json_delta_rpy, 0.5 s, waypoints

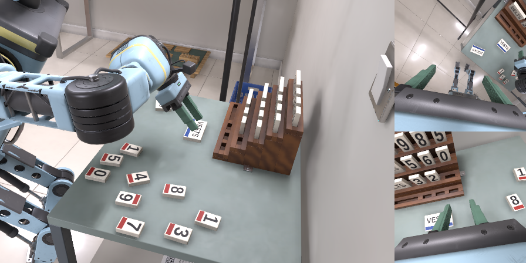R 546 -234 101, 57 -29 -77, -43 -90 2, 43. L 474 154 384, 0 0 -100, 0 -100 0, 110. Base. Camera 356 -959 594, 22 79 -58, 97 -21 8

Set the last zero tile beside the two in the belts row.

{"right": {"position": {"x": -154.7, "y": -48.4, "z": -7.2}, "rotation": {"roll": 15.6, "pitch": 30.8, "yaw": 5.0}}, "left": {"position": {"x": 0.0, "y": 0.1, "z": 0.2}}, "base": {"forward": 0.0, "left": -0.1, "turn_left": 0.0}}
